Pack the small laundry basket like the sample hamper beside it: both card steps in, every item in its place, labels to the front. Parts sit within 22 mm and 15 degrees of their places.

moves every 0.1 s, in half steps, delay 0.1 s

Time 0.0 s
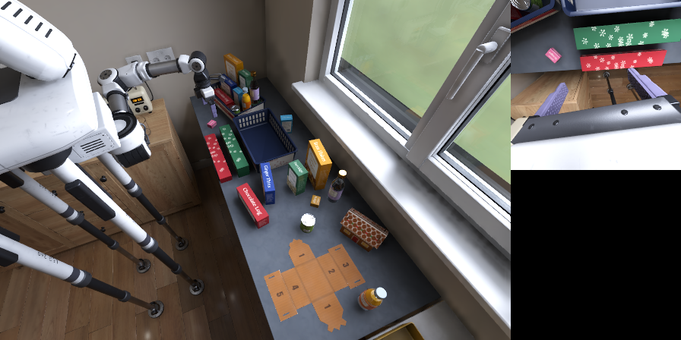C552 R436674479499600501550501414110e348626468

hold
Re502516504
Re507542510
Re510558513
Re512562512
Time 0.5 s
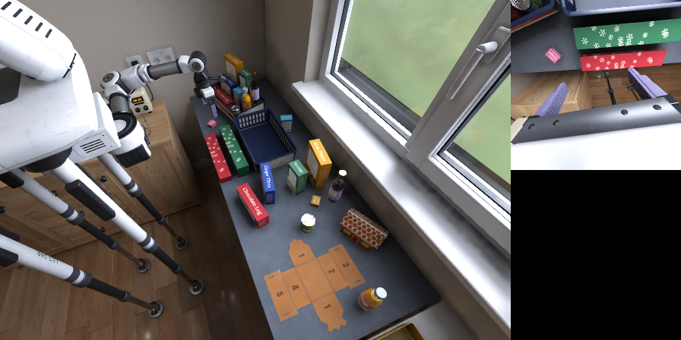C552 R436674479499600501550501414110e348630469

hold
R497496495500500500460e511548508
R491482480503500496460
R485466463503498492460e468470484
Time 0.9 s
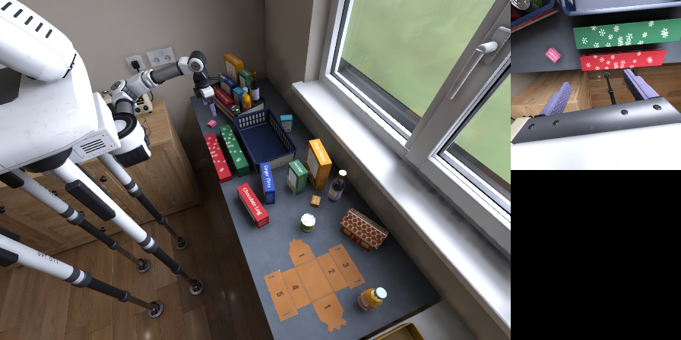C552 R436673478500600501551501414089e350641471

R477446447504498489460e440412466
R473434433505498487460e439418460
R473432429504498485460e447454463
R472432427503496483460e453476465
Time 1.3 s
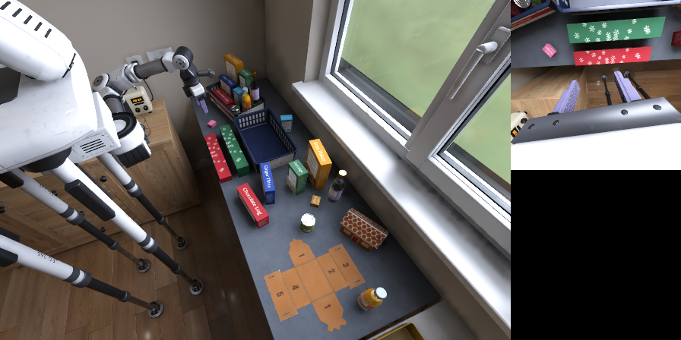C552 R431661466509600505552500415058e341630465

R472430427503496483460e459484469
R472430427504498485464e461482470
R470430428504498485500e465480468
R470430428502498486500e468480469
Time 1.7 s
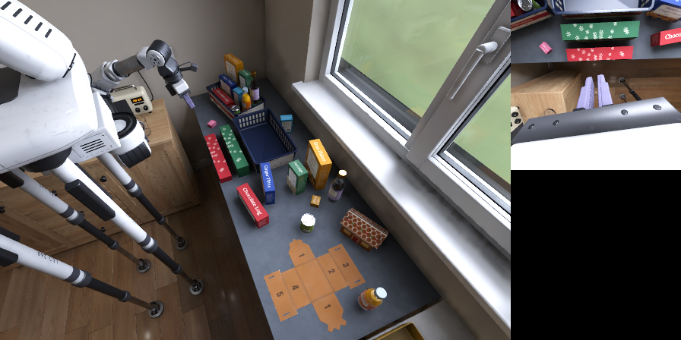C552 R425647451520598509554497416002e332625458

R470430428502498486500
R475436432502498486500e488494488
R479448446503498488500e507510510
R485464463500500491500e517514518
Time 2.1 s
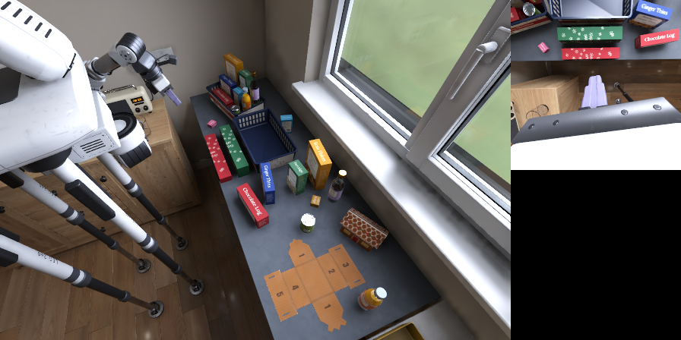C552 R419633436530594513555494417000e327622452

R493482481e513508514
hold
hold
R500500500500500500500
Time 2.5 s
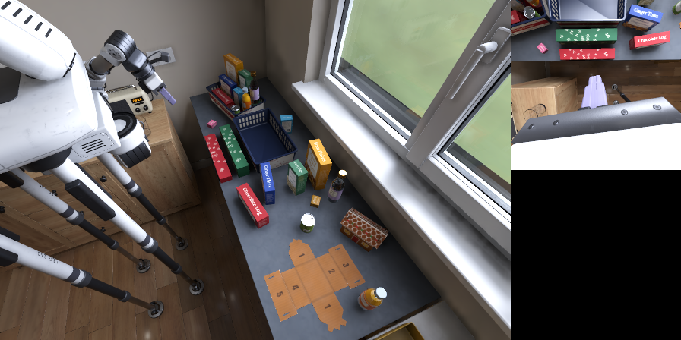C552 R418629433533594513555492417000e329623455

hold
Re517512517
Re525520526
R501500502
hold
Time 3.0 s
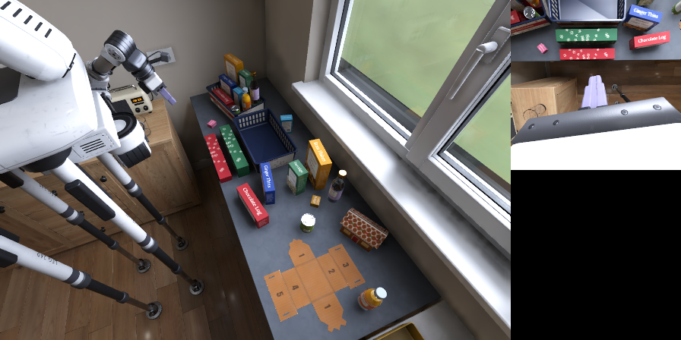C552 R418629433533594513555492417000e331626458

hold
hold
R500500500
hold
B499498500
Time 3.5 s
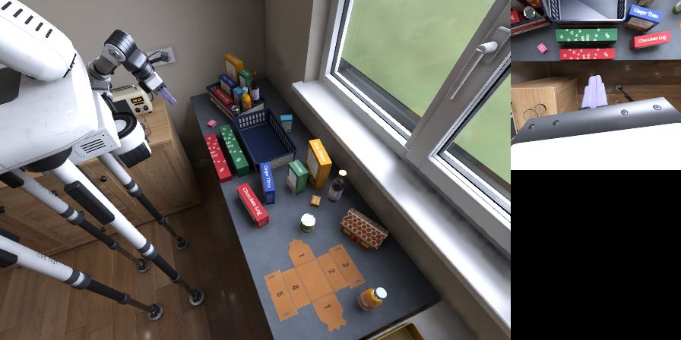C552 R418629433533594513555492417000e332626458

B496491500
B493482500
B490473500
B488468500
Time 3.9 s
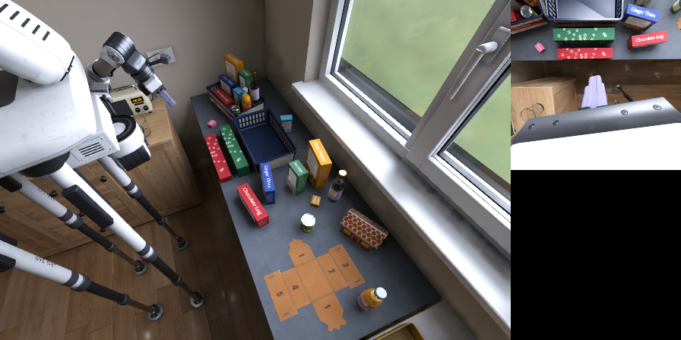C552 R418629428533594513555492417000e332626454

B487468500
B489474500
B493483500
B497493500
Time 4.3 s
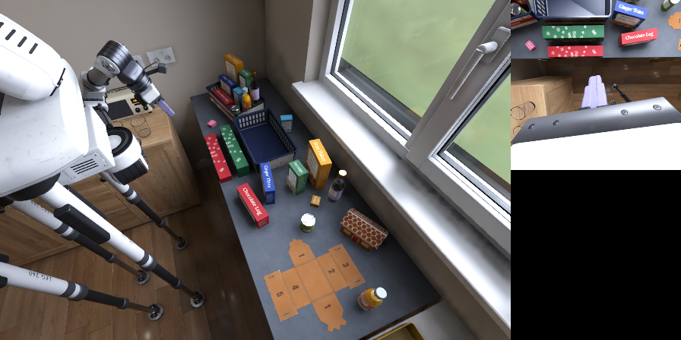C552 R420629414533594513555492417000e335626441

hold
hold
hold
hold
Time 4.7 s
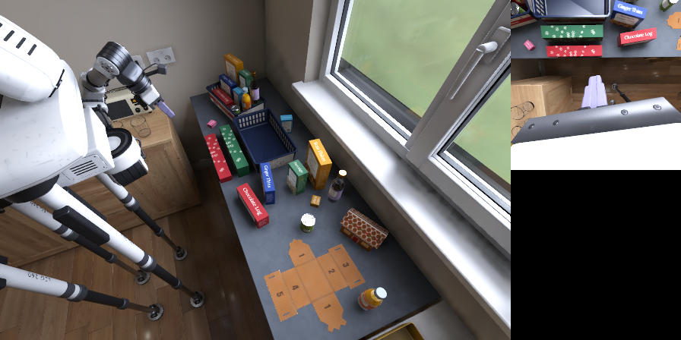C552 R420629414533594513555492417000e335626439

hold
hold
R510514517496490502540e477486480
R522532534490478502540e460466457
R532548554486466504540e468460460
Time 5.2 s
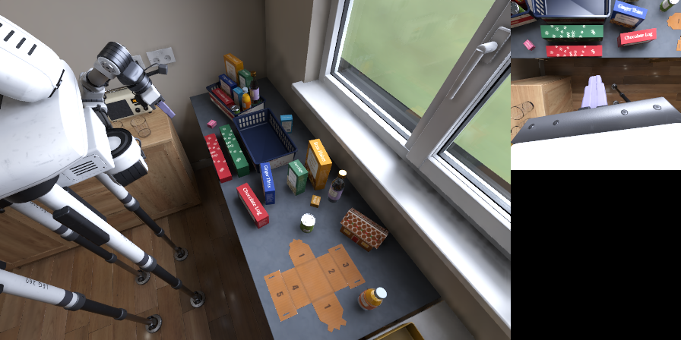C552 R421630415532594513557492418000e333625437

R538558566485458505540e492470484
R541566573483454506540e515480504
R544566574484454508539e526482517
R544566574486454507500e539488526
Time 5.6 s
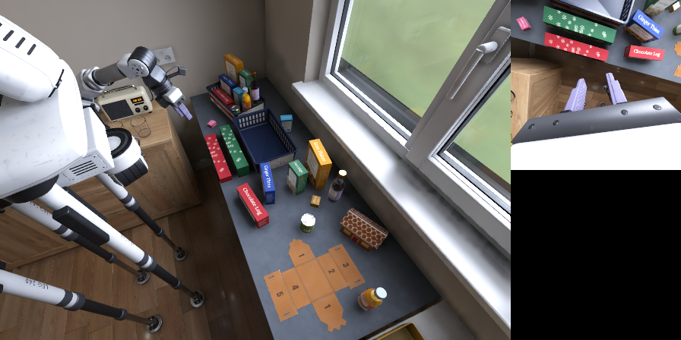C552 R429642427525596510578486439045e331618433

R544564574486452509500e546498536
R544566574488452508500
R546566574488452508500
R546566574491452509500
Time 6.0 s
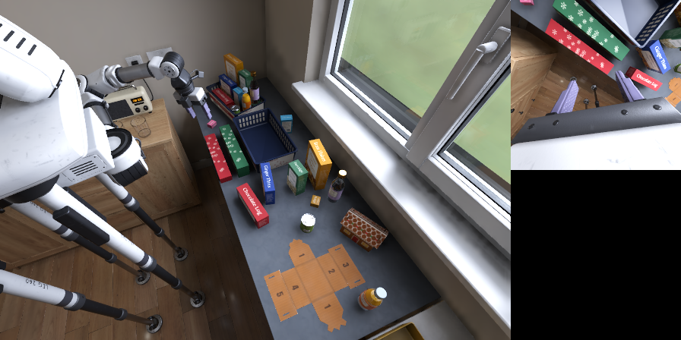C552 R438656443516598506594486470069e340617440

R544564574492452511500
R543566573492452511500
R542568571494452510500
R539576564495458509500
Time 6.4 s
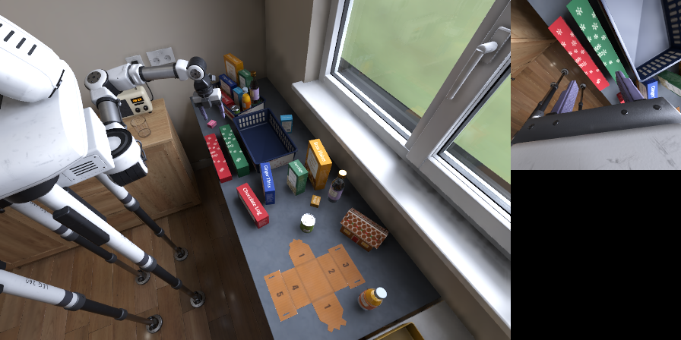C552 R447670458507600502600493505069e353616447

R533586555496464506500
R527594543498472505500
R519596531500478504500
R511582519
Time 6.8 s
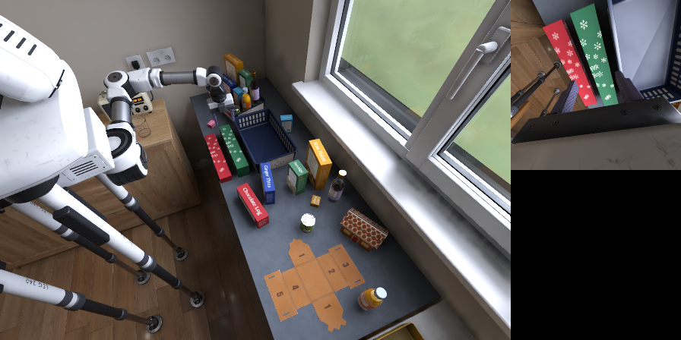C552 R454688469501600500595499531069e365623453

R506562508500494500500
R503532501500498500500
R500510500
R500500500
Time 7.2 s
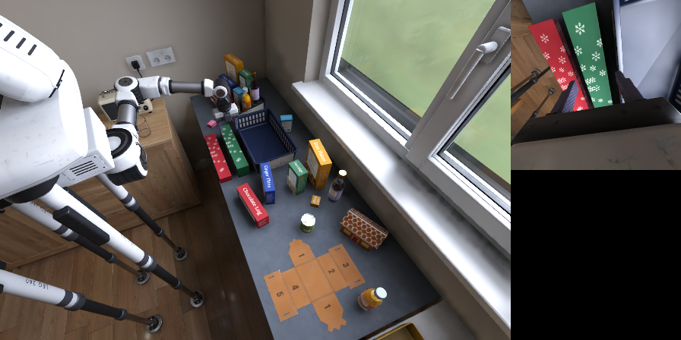C552 R455701472500600500593500537069e368629455

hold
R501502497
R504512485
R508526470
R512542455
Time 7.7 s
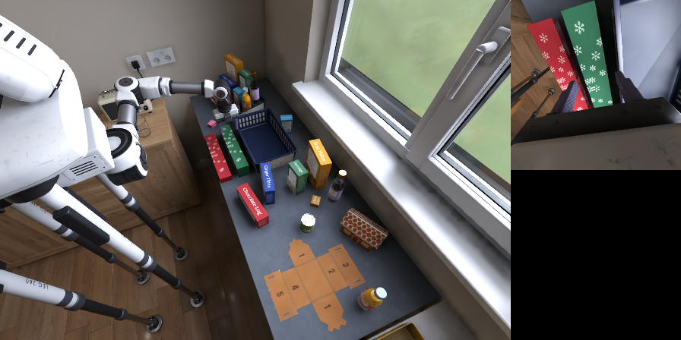C552 R455702471500600500593500536069e368629455

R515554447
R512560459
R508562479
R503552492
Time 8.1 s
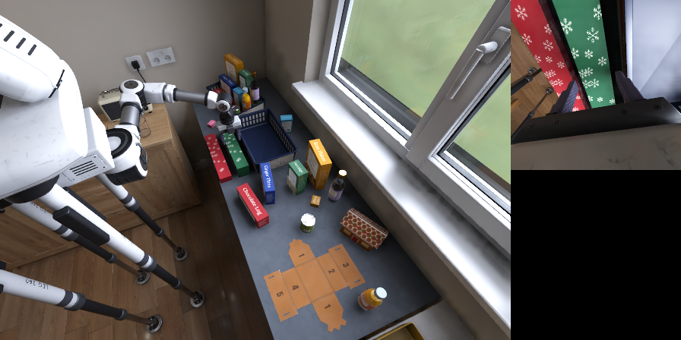C552 R458713461500600500593500536069e371634456

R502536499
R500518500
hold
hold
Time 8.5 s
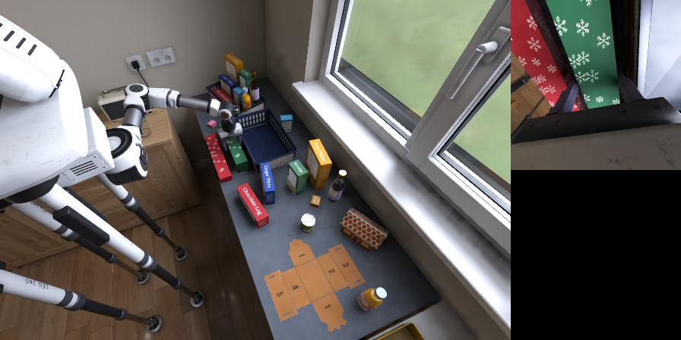C552 R459721460500600500593500536069e372638457

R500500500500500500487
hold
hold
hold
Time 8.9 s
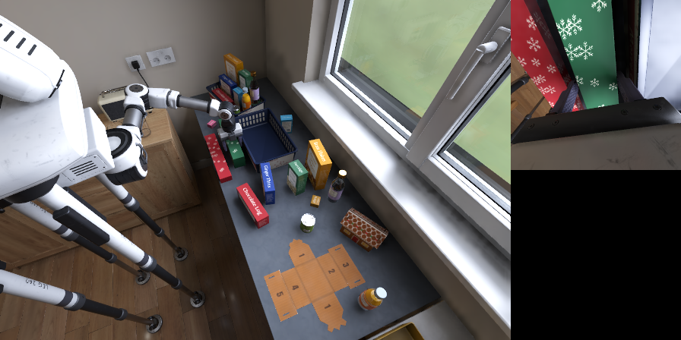C552 R459721460500600500593500536069e372638457

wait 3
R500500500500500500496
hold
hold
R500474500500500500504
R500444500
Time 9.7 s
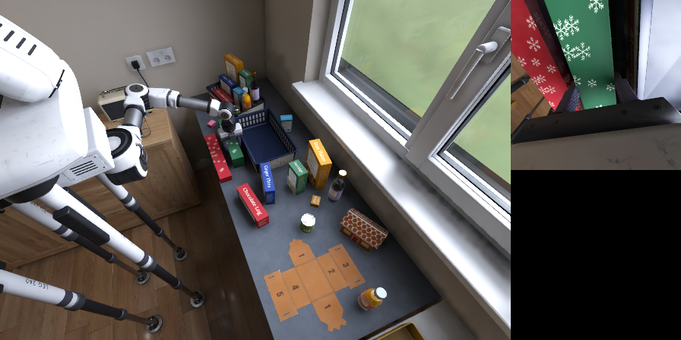C552 R459721460500600500593500536059e372638457

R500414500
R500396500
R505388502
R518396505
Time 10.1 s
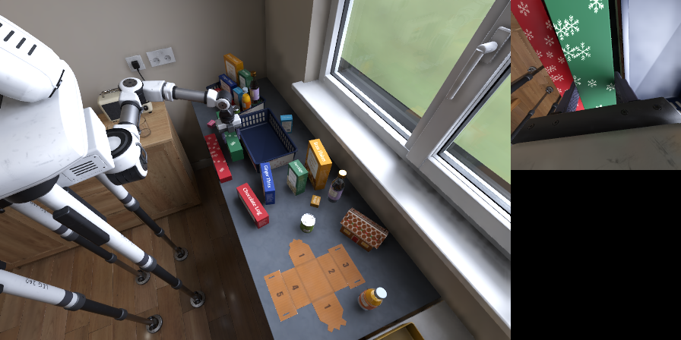C552 R459705460500600500593500536059e370629456

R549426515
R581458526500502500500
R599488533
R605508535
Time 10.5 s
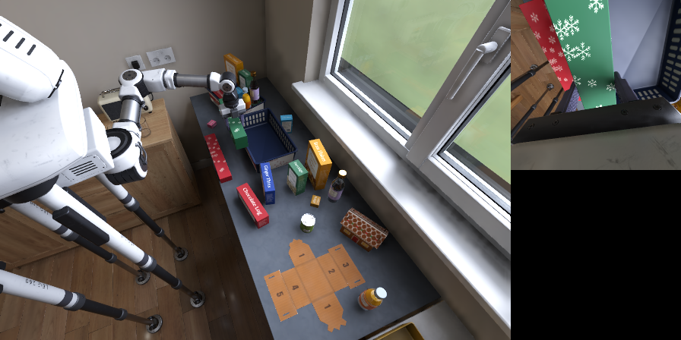C552 R468688463500600500593500536059e379622456

R607516534
R607516536
R607516536
R602516534
